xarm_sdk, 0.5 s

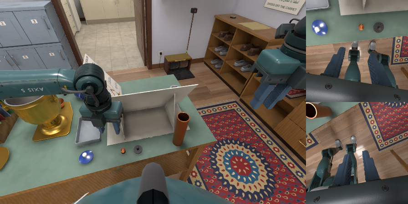R 342 -258 380, 0 0 -100, 1 -100 0, 22. L 383 149 208, 0 0 -100, -8 -100 0, 45. Base. Head 0 45. Camera 111 0 611, 71 0 -70, 0 -100 0
right.set_servo_cartesian([342.3, -258.5, 379.7, 180.0, 0.1, 0.5])
right.set_gripper_position(169)
left.set_servo_cartesian([382.8, 148.8, 208.4, -179.8, -0.1, -4.7])
left.set_gripper_position(344)
base.move(0.0, 0.0, 0.0)
head.move(0.0, 44.7)

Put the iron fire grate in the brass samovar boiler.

right.set_servo_cartesian([342.7, -258.4, 379.8, 180.0, 0.1, 0.5])
left.set_servo_cartesian([406.1, 87.3, 114.4, -180.1, -0.1, -7.2])
left.set_gripper_position(289)
head.move(0.2, 44.7)
